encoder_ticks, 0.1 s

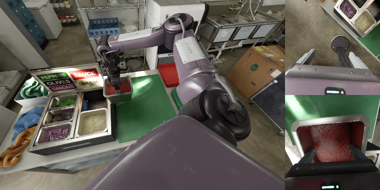R joints 105 46 -117 88 -74 10 76, 532 -287 218, 1 0 -100, -82 58 -1, 106. L joints 0 146 32 115 -81 62 137, 366 251 535, 0 0 -100, 0 -100 0, 110. Torso joints 927. Base. Head -47 52. Camera 109 -56 731, 42 -45 -79, -73 -68 0
3241,2574,717,3048,1207,2166,2913,106,2053,3713,2418,3352,1123,2753,3611,110,927,0,0,2048,1515,2635

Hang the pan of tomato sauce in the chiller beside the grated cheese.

3240,2462,710,2972,1220,2208,2949,110,2055,3710,2417,3354,1122,2753,3611,110,927,0,0,2048,1515,2635
